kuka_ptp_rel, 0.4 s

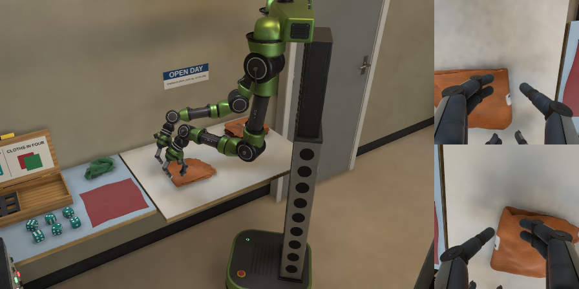R joints -16 19 65 33 -56 123, 597 -18 880, 2 1 -100, -49 -87 -2, 41, tips 0 -29 145, 12 29 146, -12 30 146. L joints -23 1 90 -34 -67 -119, 502 107 888, 2 -1 -100, 86 52 1, 43, tips 0 31 146, 12 -29 147, -12 -29 147. Torso joints 778. Base. Camera -17 1557 1981, 18 -84 -52, -98 -20 -1

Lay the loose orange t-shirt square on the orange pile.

R: PTP_REL {A1 -0.98, A2 0.29, A3 -1.02, A4 -5.73, A5 4.92, A6 12.25}
R: GRIP(43.6)
R: SET_thumb({thumb_x 0.0, thumb_y 1.1, thumb_z 0.2})
R: SET_index({index_x 0.0, index_y -1.2, index_z -0.8})
R: SET_middle({middle_x 0.0, middle_y -1.3, middle_z -0.8})
L: PTP_REL {A1 -1.95, A2 1.98, A3 -3.79, A4 -1.49, A5 -1.96, A6 4.55}
L: GRIP(43.0)
